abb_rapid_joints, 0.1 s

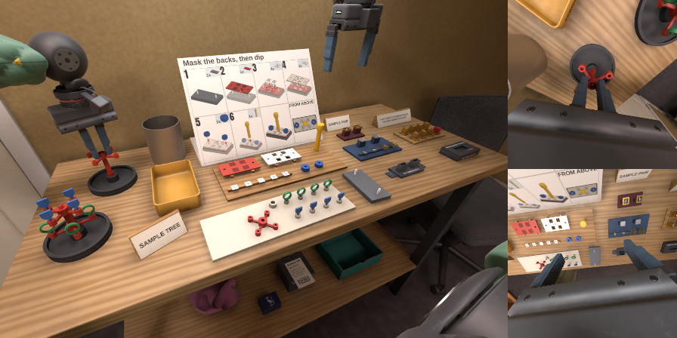R joints -2 112 22 110 -62 99 -153, 574 -547 266, 0 0 -100, 0 -100 0, 110. L joints 113 32 -104 104 -72 84 -95, 738 45 96, 0 0 -100, -29 96 0, 18. Torso joints 476. Camera 137 -46 392, 71 -39 -58, -48 -88 0
T_ROB_R: MoveAbsJ [-2.2,112.4,21.9,110.0,-62.2,98.9,-152.9], vmax, fine, tool0;
T_ROB_R: g_MoveTo 110.0;
T_ROB_L: MoveAbsJ [113.0,32.0,-103.6,103.5,-71.6,84.4,-95.0], vmax, fine, tool0;
T_ROB_L: g_MoveTo 17.6;
Set_torso [476.4];

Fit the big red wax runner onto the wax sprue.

T_ROB_L: MoveAbsJ [112.6,32.0,-103.8,103.8,-72.0,84.1,-94.8], vmax, fine, tool0;
T_ROB_L: g_MoveTo 0.2;
